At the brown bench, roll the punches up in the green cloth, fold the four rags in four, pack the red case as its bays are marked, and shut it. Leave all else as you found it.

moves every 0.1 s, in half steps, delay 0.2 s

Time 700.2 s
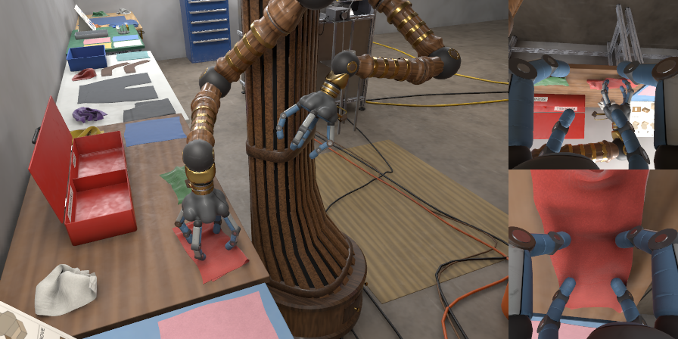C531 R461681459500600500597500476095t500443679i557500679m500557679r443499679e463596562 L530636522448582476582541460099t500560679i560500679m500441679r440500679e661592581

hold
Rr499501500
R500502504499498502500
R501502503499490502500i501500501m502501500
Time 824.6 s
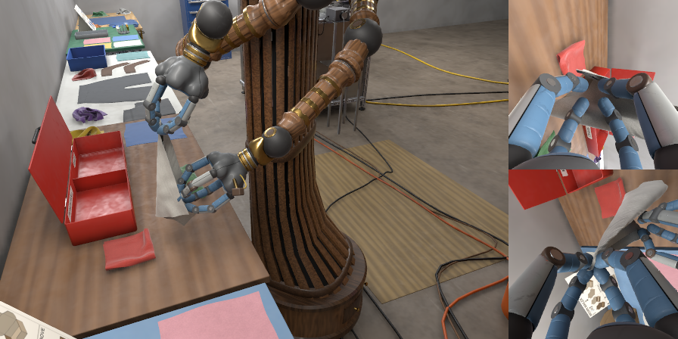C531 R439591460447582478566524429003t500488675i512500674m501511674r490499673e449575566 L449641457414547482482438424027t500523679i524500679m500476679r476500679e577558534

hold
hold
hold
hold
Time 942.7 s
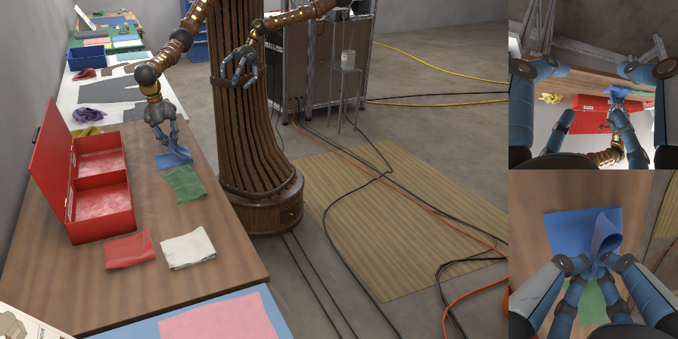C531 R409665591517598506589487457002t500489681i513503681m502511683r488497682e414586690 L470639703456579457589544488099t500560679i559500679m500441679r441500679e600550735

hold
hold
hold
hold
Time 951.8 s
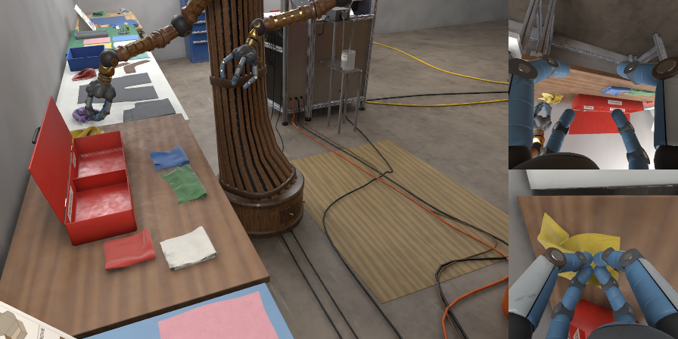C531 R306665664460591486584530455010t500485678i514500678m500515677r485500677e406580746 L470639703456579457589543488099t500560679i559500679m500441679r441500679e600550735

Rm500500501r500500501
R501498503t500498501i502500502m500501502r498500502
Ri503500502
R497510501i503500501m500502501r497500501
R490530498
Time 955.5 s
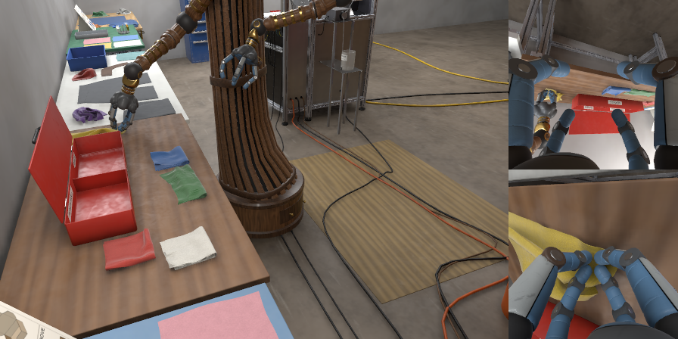C531 R328680668460590486584530455013t500484679i516500679m500516679r483500679e411579759 L470639703456579457589543488099t500560679i559500679m500441679r441500679e600550735

R549500512i505502502m502504502e519502524
R549500512e512496524
R546502513
R549502512e515498523
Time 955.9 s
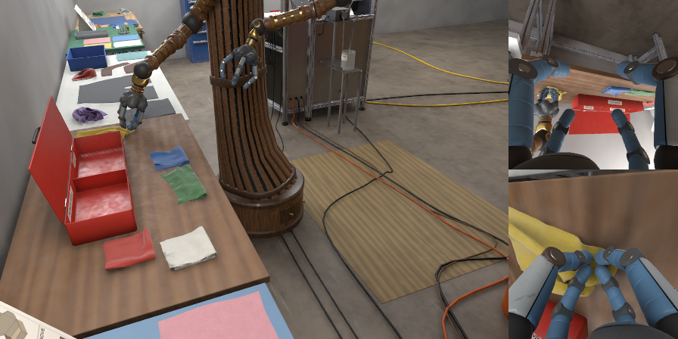C531 R340680670460590486584530455014t500484679i517500679m500517679r483500679e417581764 L470639703456579457589543488099t500560679i559500679m500441679r441500679e600550735

R550502510e502486524
R549502512e489476524
R549502512i504501502e492480522
R549502512e499484521
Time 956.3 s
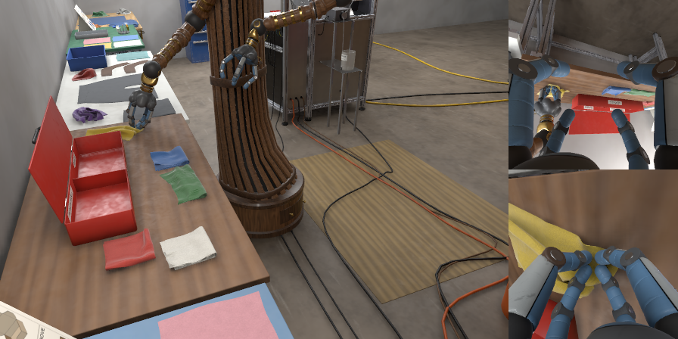C531 R350680672460590486584530455014t500484679i517500679m500517679r483500679e419579770 L470639703456579457589543488099t500560679i559500679m500441679r441500679e600550735

R549502512e493480519
R547502511m501503502e484474515
R547502511e480472514
R549502512e479472511
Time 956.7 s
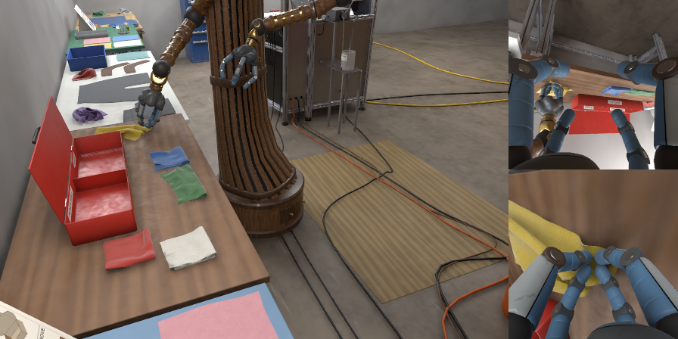C531 R359680674460590486584530455013t500484679i517500679m500517679r483500679e418575775 L470639703456579457589543488099t500560679i559500679m500441679r441500679e600550735

R549502512e487480512
R549502512m501504501e494486511
R549502512e488484508
R549502512i505502502e480478503
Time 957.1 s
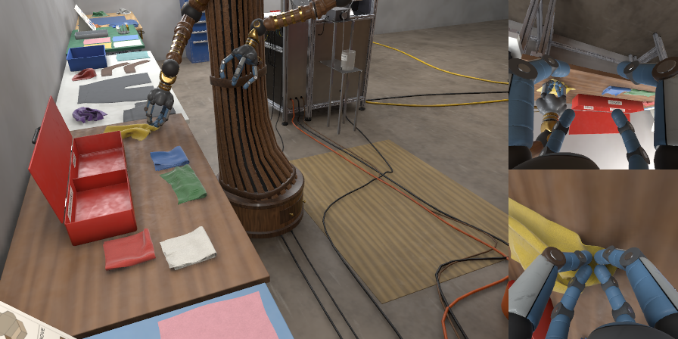C531 R371680677460590485584530455013t500484679i517499679m500516679r483500679e415569778 L470639703456579457589543488099t500560679i559500679m500441679r441500679e600550735

R549502512m501504502e485482505
R549502512e492488504
R549502512i505503503e498494506
R547502511e497494503
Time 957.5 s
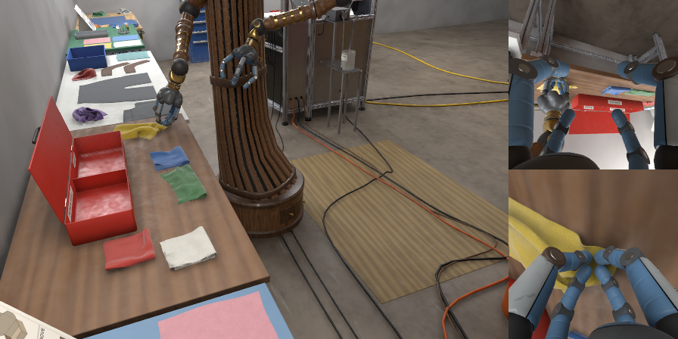C531 R381681679460590486584530455013t500484679i516499678m500516678r483500679e412566780 L470639703456579457589543488099t500560679i559500679m500441679r441500679e600550735

R549502512e497494503
R550502510m502504502e496496500
R550502510m502504502e496498500
R547502511i506503503e494496498
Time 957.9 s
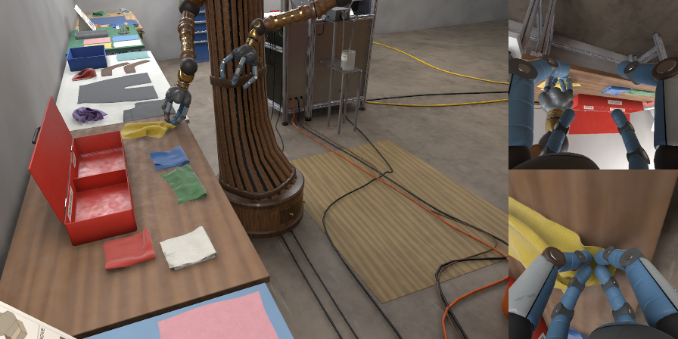C531 R392681682460591486584530455013t500484679i516500679m499517679r483500679e412564781 L470639703456579457589543488099t500560679i559500679m500441679r441500679e600550735

R549502512e496498499
R549502512e506504502
R537502510e509506504
R519502505
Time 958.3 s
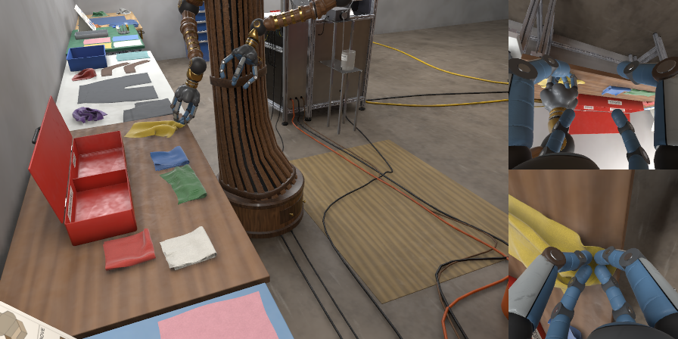C531 R402680684460591486584530455013t500484679i516500679m500517679r483500679e411563781 L470639703456579457589543488099t500560679i559500679m500441679r441500679e600550735

Ri507502502
hold
hold
hold
R497484501i506502503
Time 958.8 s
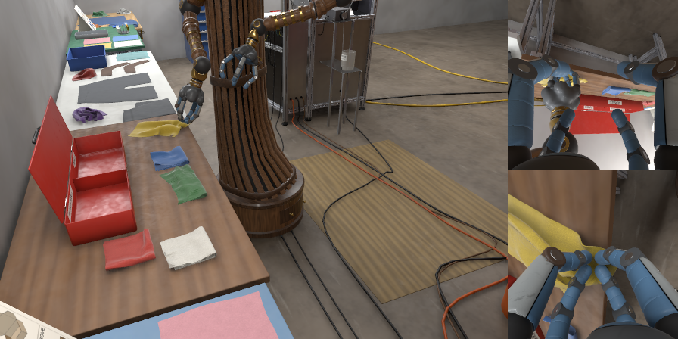C531 R406680684460591486584530455013t500484679i517500678m500517679r483500679e412564782 L470639703456579457589543488099t500560679i559500679m500441679r441500679e600550735

R496464499
R496454499i500500501m500501500
R498454493i496498498m499497499e495488509
R494454464501500498500i495498498e505514493
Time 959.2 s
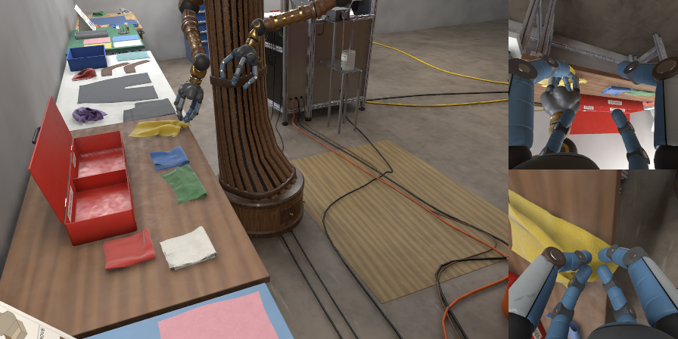C531 R405676684460591486584530455017t500484679i522502681m501520680r483500679e411562782 L470639703456579457589543488099t500560679i559500679m500441679r441500679e600550735

R489456432502498494500m499497499e511538472
R488458417503500493500e523558462
R489458415502500494500e514556450
R490456417502500494500e492542437
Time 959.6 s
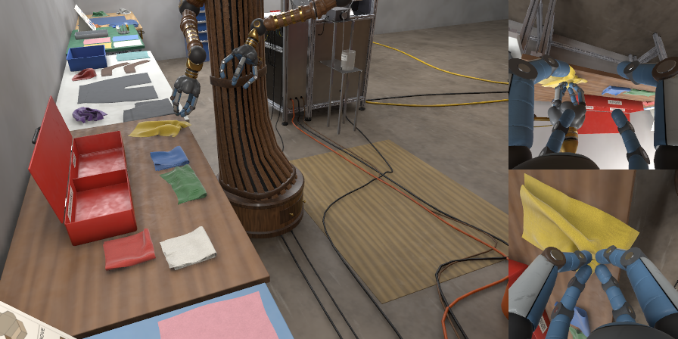C531 R404666674463592486586528456014t500483679i518500679m500517679r483500679e412564781 L470639703456579457589543488099t500560679i559500679m500441679r441500679e600550735

R489460421502500494500i499500500
R489480427
R488500434
R487508438
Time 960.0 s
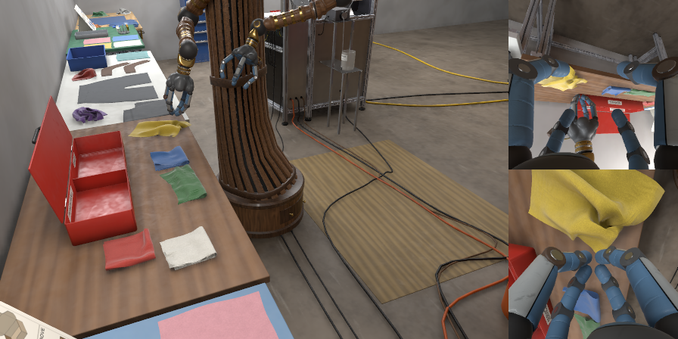C531 R401658656468594488587524457014t500484679i517500679m500517679r483500679e411574768 L470639703456579457589544488099t500560679i559500679m500441679r441500679e600550735

R489508443
R494506466
hold
R499498502498500499500
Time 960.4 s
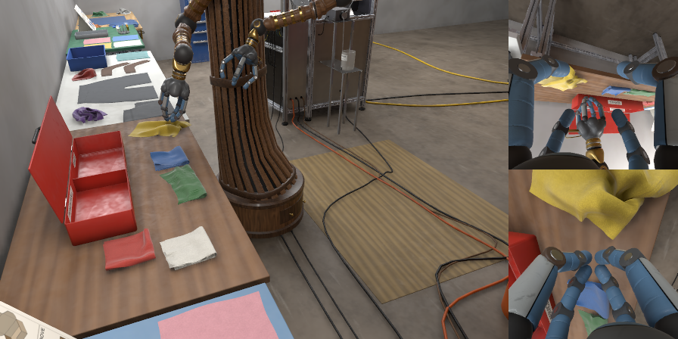C531 R399660642468594489587524457014t500484679i517500679m500517679r483500679e410580754 L470639703456579457589543488099t500560679i559500679m500441679r441500679e600550735

hold
hold
hold
hold
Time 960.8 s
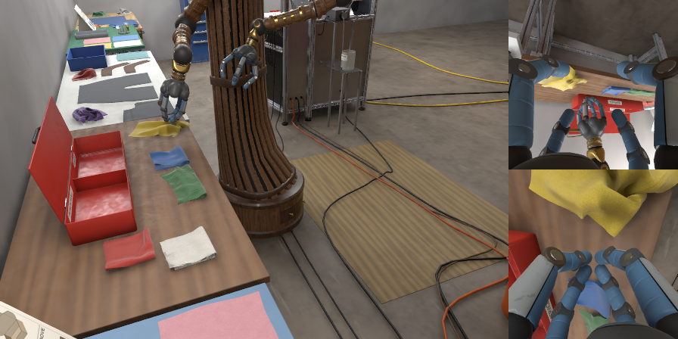C531 R399660642468594488587524456014t500484679i517500679m500517679r483500679e410580753 L470639703456579457589544488099t500560679i559500679m500441679r441500679e600550735

R499498504
hold
R499498504
hold
hold
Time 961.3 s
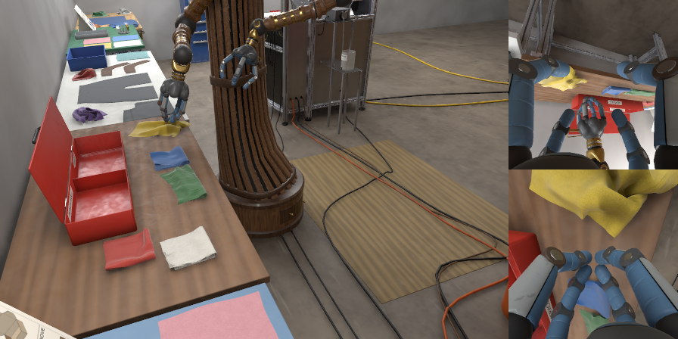C531 R399660642468594488587524456014t500484679i517500679m500517679r483500679e410580753 L470639703456579457589544488099t500560679i559500679m500441679r441500679e600550735

hold
L481530495495510507500t500499500i498500500m500502500r501500500
L459560489490518515500t500495499i493500499m500507499r506500499
L451572488487520519500t500498500i498500500m500502500r502500500
L453570489485522518500t500495500i495500500m500505500r505500500
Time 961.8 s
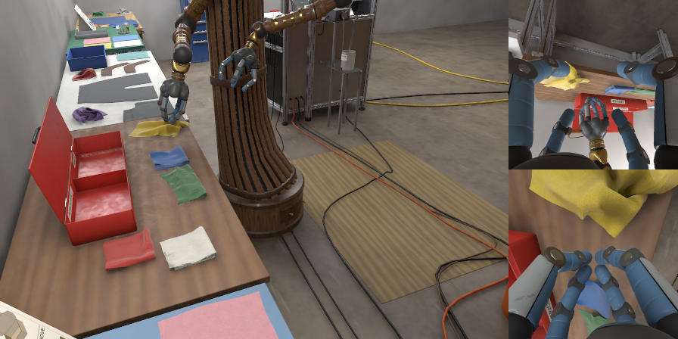C531 R399660642468594488587524456014t500484679i517500679m500517679r483500679e410580753 L467643702451576457587546483098t500559679i558500679m500442679r441500679e599552735

L453570489485522518500t500496500i496500500m500504500r504500500
L453570489487522519500t500495500i495500500m500505500r504500500
L451566488489518517500t500495500i495500500m500505500r504500500
L451560488492514516500t500495500i495500500m500504500r504500500
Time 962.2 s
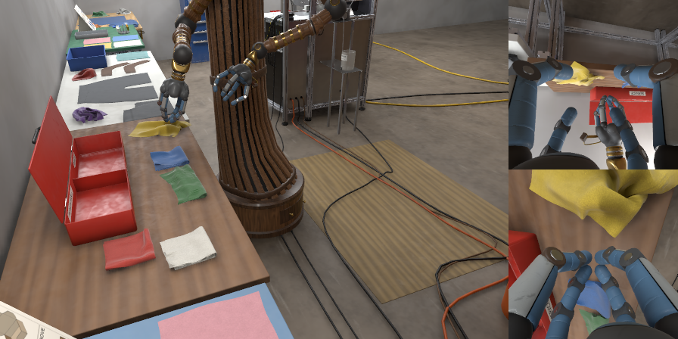C531 R399660642468594488587524456014t500484679i517500679m500517679r483500679e410580753 L456658699435564459576554465086t500554679i553500679m500447679r447500678e595565743

L451560488492512516500t500495500i496500500m500504500r504500500
L451560488492512516500t500495500i496500500m500504500r504500500
L451560488492512516500r504500500
L451556488492512516500i498500500m500503500r504500500
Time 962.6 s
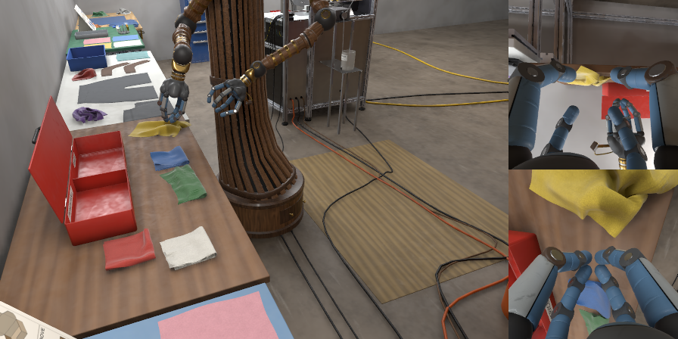C531 R399660642468594488587524456014t500484679i517500679m500517679r483500679e410580753 L445671695424553463565560453075t500547679i547500679m500452679r451500678e585580751

L450546490493508512500t500497499i495500499m500504499r504500499
L450534492495504507500t500499500i499500500m500501500r501500500
L448528489498502506500t500498499i497500499m500503499r502500499
L452526491498502506500t500501501i501500501m500499501r500500501
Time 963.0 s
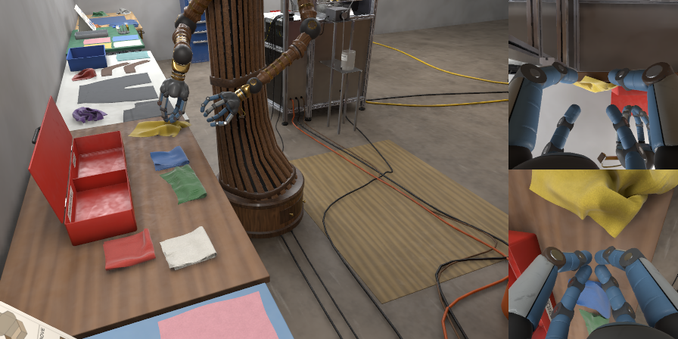C531 R399660642468594488587524456014t500484679i517500679m500517679r483500679e410580753 L434682692416544468554564445067t500543678i543500678m500456678r456500678e568592760

L471516498
L490506503499500502500
hold
hold
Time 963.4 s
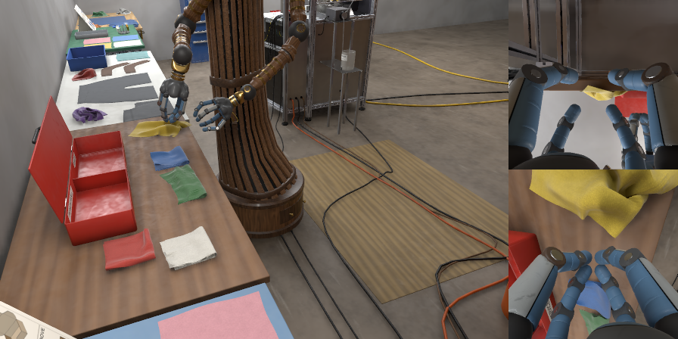C531 R398660642468594488587524456014t500484679i517500679m500517679r483500679e410580753 L425686690414541469551565444068t500544679i544500679m500456679r455500679e554595762

L482498496t500498500i498500500m500502500r502500500
L463500490t500496498i494500498m500505498r505500498
L454500491t500497500i497500500m500503500r502500500
L458498493t500497499i496500499m500504499r503500499
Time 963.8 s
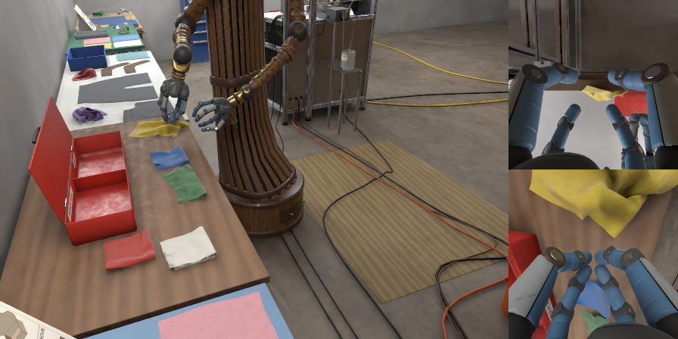C531 R399660642468594488587524456014t500484679i517500679m500517679r483500679e410580753 L423686690414540469551565444067t500543679i543500679m500456679r456500679e552595762

L467498492t500494498i491500497m500509497r509500497
L475498493t500497500i498500500m500503500r503500500
L479498492t500499500i498500500m500502500r501500500
L481498493t500496499i494500498m500505499r505500499
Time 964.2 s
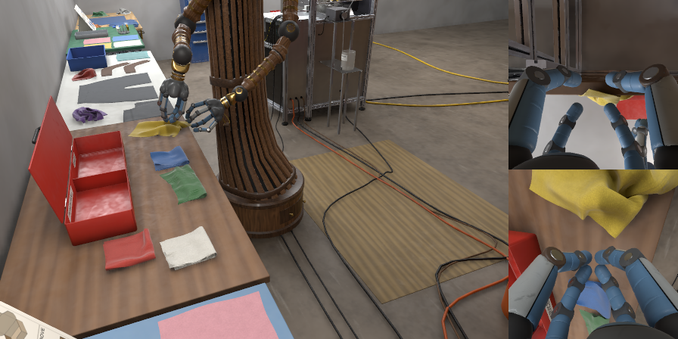C531 R398660642468594488587524456014t500484679i517500679m500517679r483500679e410580753 L414687687414541469551565444054t500537677i536500677m500464677r463500677e541594760

L488496498t500498501i499500501m500501501r501500501
Lt500499500i498500500m500502500r502500500
Lt500495498i492500497m500508497r508500497
Lt500501501i502500501m500499501r499500501
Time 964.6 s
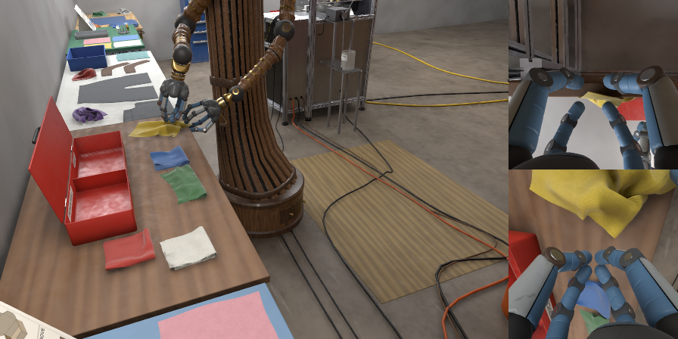C531 R398660642468594488587524456014t500484679i517500679m500517679r483500679e410580753 L411686686414541469551565444049t500535678i533500677m500466678r465500677e535593759

Lt500498500i497500499m500503499r503500499
Lt500503502i504500503m500496503r496500503
L502496501t500499500i500500501m500500501r500500501
Lt500495498i493500497m500508497r508500497
Lt500488495i484500493m500517492r517500493
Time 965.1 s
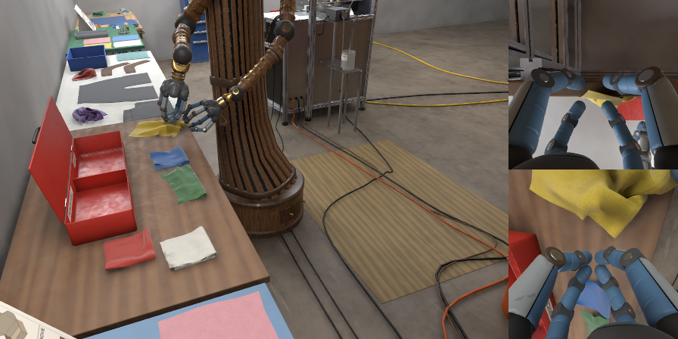C531 R398660642468594488587524456014t500484679i517500679m500517679r483500679e410580753 L411686686414541469551565444047t500534678i532500678m500467678r467500678e536593759

Li484500493m500516493r515500493
Lt500496499i494500498m500506498r505500498
Lt500508505i512500507m500488507r489500507
L503498503t500507504i510500506m500490506r490500506
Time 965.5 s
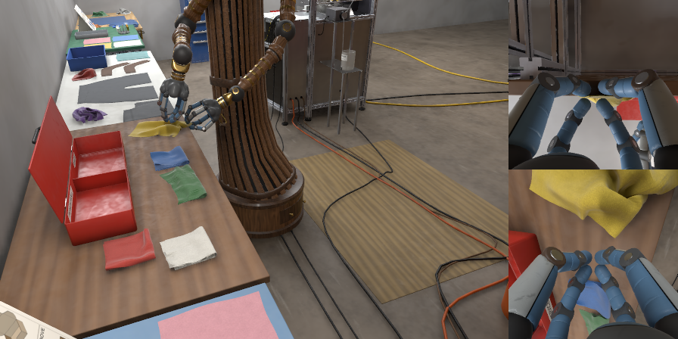C531 R398660642468594488587524456014t500484679i517500679m500517679r483500679e410580753 L411686686414541469551565444021t500523674i517500672m500483672r481500672e536593759

L504496501t500500501i500500501m500500501r501500501
L504494501t500490495i487499494m500514493r514500493
L503494503t500488495i483499492m500517492r517500492
L501494503t500494497i491500496m500509496r509500496
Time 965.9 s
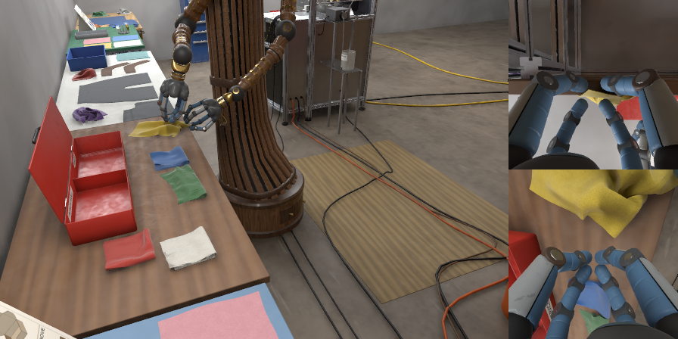C531 R398660642468594488587524456014t500484679i517500679m500517679r483500679e410580753 L411686686414541469551565444032t500528677i523501676m500476676r475500676e537593759

L501494503t500505505i509500507m500491507r491500507
L504494501t500506506i509499508m501491508r490500508
L504494501t500503504i506499506m501494506r494500506
L503492503t500497501i500500502m500501502r501500502
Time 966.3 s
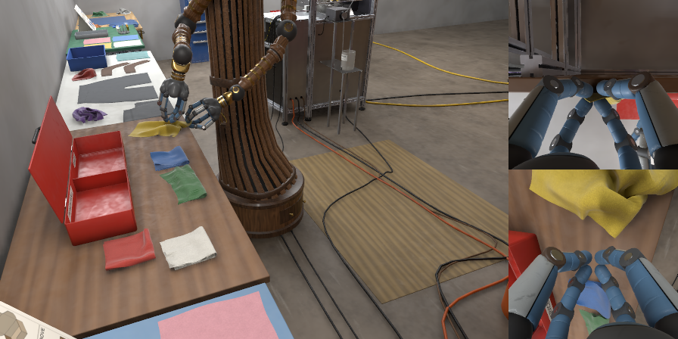C531 R398660642468594488587524456014t500484679i517500679m500517679r483500679e410580753 L411685686414541469551565444021t500523676i517500675m500482675r482500675e538593759

Lt500495500r503500500
L501494503t500495500i496499500m500504500r505500500
L502492501i499499500m500501500r502500500
L502492501t500495497i492499496m500508496r508500496
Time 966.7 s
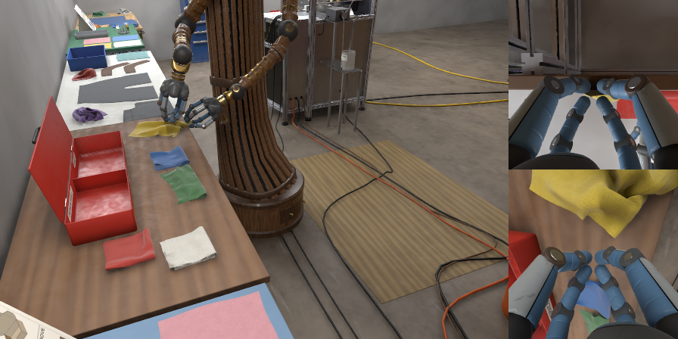C531 R398660642468594488587524456014t500484679i517500679m500517679r483500679e410580753 L412684687414541469551565444021t500521679i520501679m500480679r480500679e540593758

L501492503t500491495i484499492m500516492r515500492
L501494503t500490495i483500491m500517491r516500491
L502494501t500497499i494499497m501506497r506500497
L502494501t500499500i497498499m502503499r503500499
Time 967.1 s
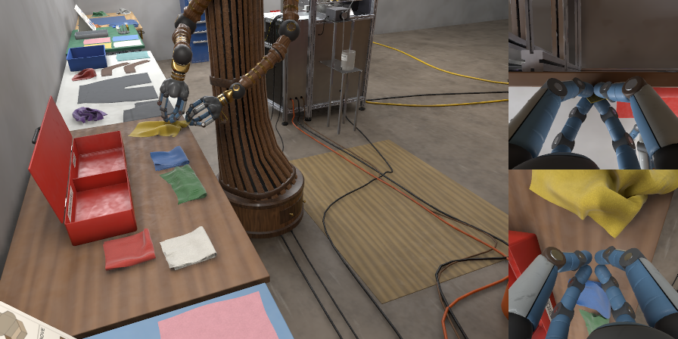C531 R398660642468594488587524456014t500484679i517500679m500517679r483500679e410580753 L412682687414541469551565444005t500514676i512502676m498489676r488500676e541593758

L500492500m502504498r504500498
L499492502i496498498
Lt500498499
L502496501
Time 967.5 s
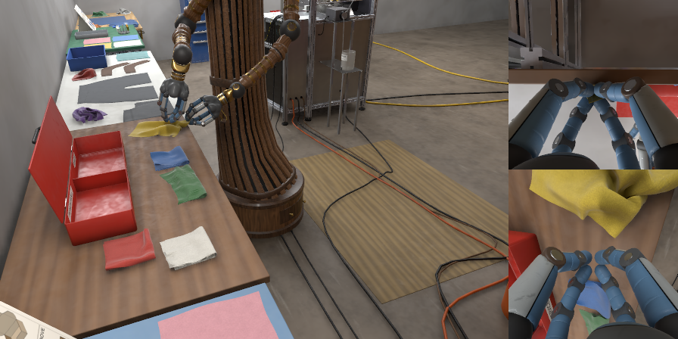C531 R398660642468594488587524456014t500484679i517500679m500517679r483500679e410580753 L412681686414540469551565444007t500514677i512501676m499488676r487500676e542593757

L500496500501500498500
L500496500
L499494502501500498500
hold
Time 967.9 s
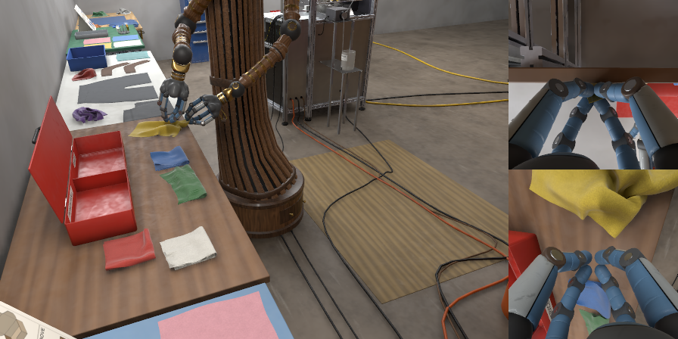C531 R398660642468594488587524456014t500484679i517500679m500517679r483500679e410580753 L411681686414541469552565444007t500514677i512501676m499488676r487500676e543592757

L501496503499500497500
L502496501
L500496500501500498500
L499496502
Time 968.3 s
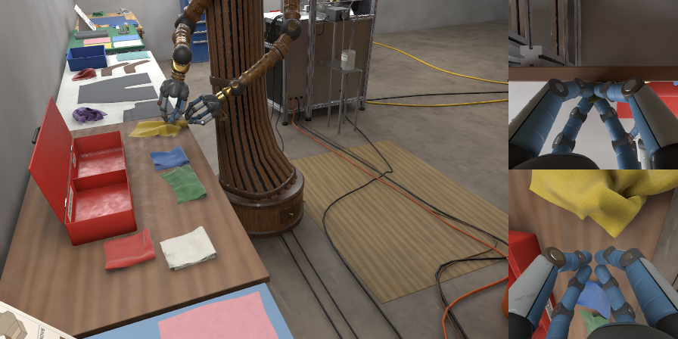C531 R398660642468594488587524456014t500484679i517500679m500517679r483500679e410580753 L411680686415543469553564444007t500514677i512501676m499488676r487500676e543591755

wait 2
L502498501
hold
R499500504499502502500t500497500i502500500m500502500r498500500
R493508512500514500500
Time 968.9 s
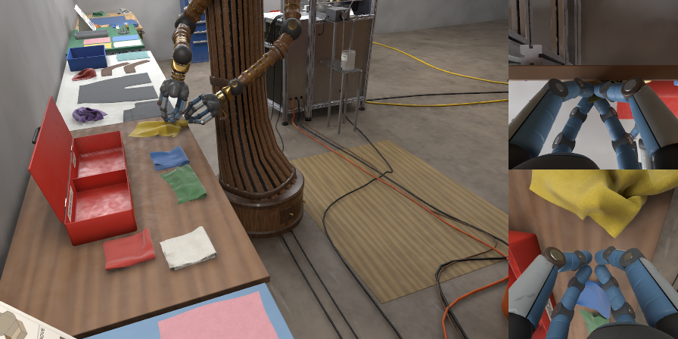C531 R398660642468594488587524456014t500484679i517500679m500517679r483500679e410580753 L411680686415543469553564444007t500514677i512501676m499488676r487500676e544591754

R487516523500528500500i502500500r498500500
R483520528500532500500t500497500i504500500m500504500r496500500
R481520527500534500500t500498500m500503500r497500500
R481520527500534500500t500496500i505500500m500505500r495500500
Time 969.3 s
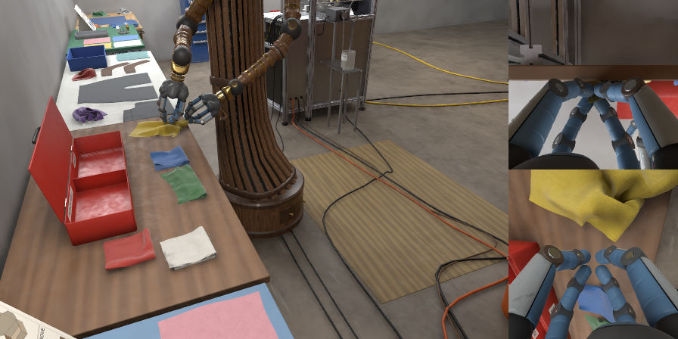C531 R397662645467594492582524447018t500481679i518500679m500518679r482500679e413582754 L411680686415543469553564444007t500514677i512501676m499488676r487500676e544591754

R483522528500532500500
R488526526500526500500
R493532523501518503500m500501500
R497534518499514502500
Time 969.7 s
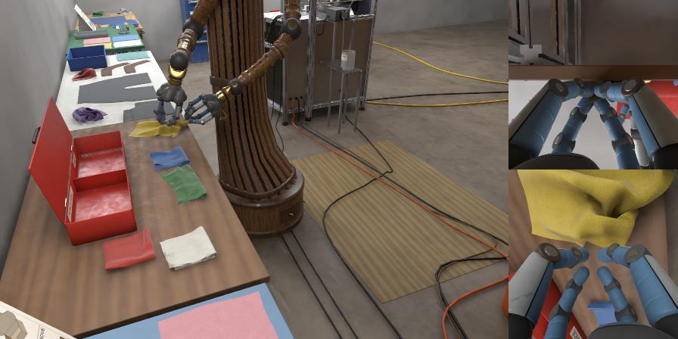C531 R393667651466594500566523429026t500477679i523500679m500523679r477500678e419587754 L411680686415543469553564444007t500514677i512501676m499488676r487500676e544591754

R497534518500512500500
R500526513
R502518505500502500500
R502514501
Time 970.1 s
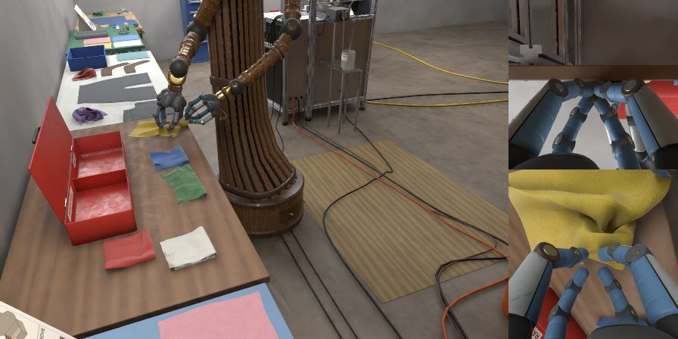C531 R391674655466594504557524421028t500476679i524500679m500524679r476500679e423590755 L411680686415543469553564444007t500514677i512501676m499488676r487500676e544591754

R501516503
R501516503
R502514501
hold
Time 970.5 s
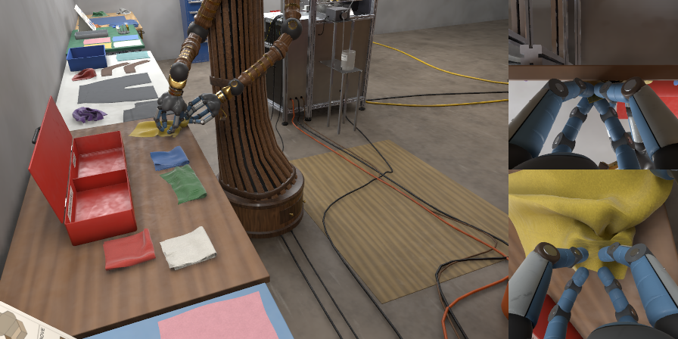C531 R391679656466594505556524421028t500476679i524500679m500524679r476500679e424590754 L411680686415543469553564444007t500514677i512501676m499488676r487500676e544591754

hold
hold
R510500495500494500500 L501498503500496500500
R524500488500490500500m501502501 L501496503500492500500
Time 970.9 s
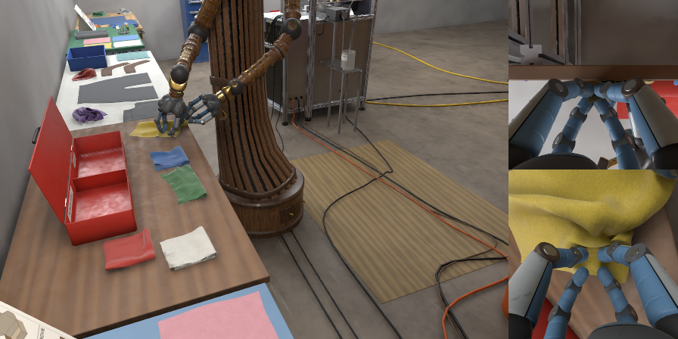C531 R391680655466594504556524421027t500476679i523499678m500523678r476500679e424591754 L411680686415543469553564444007t500514677i512501676m499488676r487500676e544591754

R529500485500488500500i502501501 L500496504500488500500
R531500486500486500500 L502496505500488500500
R531500486500486500500m501503501 L500496506500488500500t500497498i494499497m501506497r506500497
R530500483500486500500 L500496504500488500500t500498499i495499498r505500498
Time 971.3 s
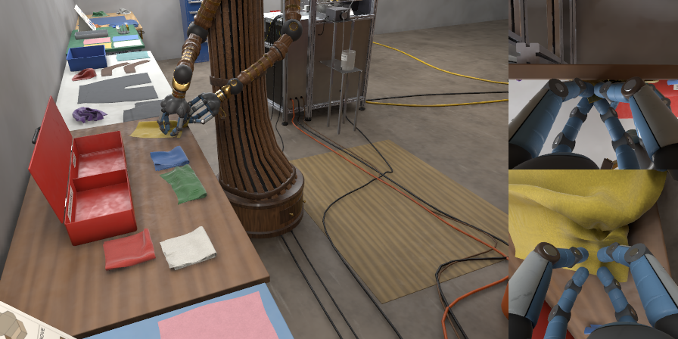C531 R396680653466594502562524425026t500476679i523499678m500522678r476500679e424591753 L411680687418544464557564448007t500514677i512501676m499488676r487500676e545593757

R530500483500486500500i503502501 L500496504500490500500t500497499i494498497r506500497
R530500483500486500500m501504501 L501496503500488500500i495498498r505500498
R530500483500488500500m501504502 L500496504499488502500
R530500483500488500500 L500496506499488502500t500496498i494499497m502507497r507500497
